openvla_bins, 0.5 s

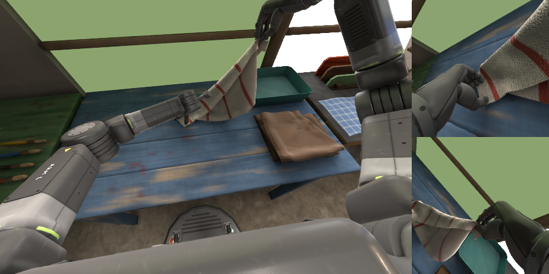R 190 -333 477, -10 43 90, -49 -80 33, 0, tips 17 46 122, 20 60 126, 4 55 124, -12 51 121, -28 53 109. L -116 -90 709, -1 55 83, 62 66 -43, 37, tips 15 -22 124, 21 -73 125, 4 -74 125, -12 -71 122, -28 -73 109. Base. Head -8 52. Camera 1336, 1 -56 -83

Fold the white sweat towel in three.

128 128 128 128 128 128 0 128 128 128 128 128 128 128 128 128 128 128 128 128 128 128 128 129 129 128 128 128 26 128 122 127 128 133 127 128 134 127 128 132 128 128 133 128 128 128 128 128 128
